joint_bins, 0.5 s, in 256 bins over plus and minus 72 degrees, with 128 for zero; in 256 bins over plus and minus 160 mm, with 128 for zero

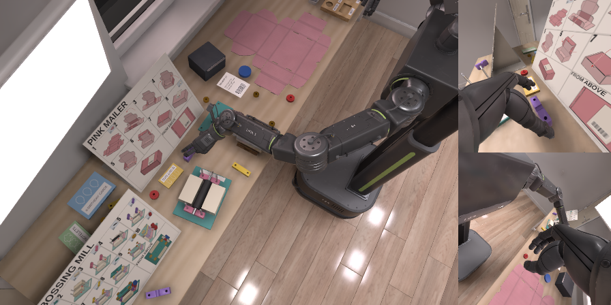R joints 132 55 -96 127 142 -65 -26, 303 -85 372, 0 -1 -100, -13 99 -1, 22, tips 13 22 105, 20 57 106, 5 57 105, -8 34 56, -18 33 50. L joints 85 64 -108 75 40 -55 132, 610 546 84, 50 -2 -86, -9 -100 -3, 81, tips 12 10 103, 20 -89 104, 6 -89 106, -8 -34 55, -18 -33 50. Torso joints 680. Base. Camera 256 904 1178, 19 -34 -92, -85 -53 2

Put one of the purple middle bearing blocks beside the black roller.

128 128 128 128 128 128 128 70 128 128 128 128 128 128 128 128 128 128 128 128 128 128 128 124 124 130 120 130 129 132 255 128 128 128 128 128 128 128 128 128 128 128 128 128 128 128 128 128 128 128
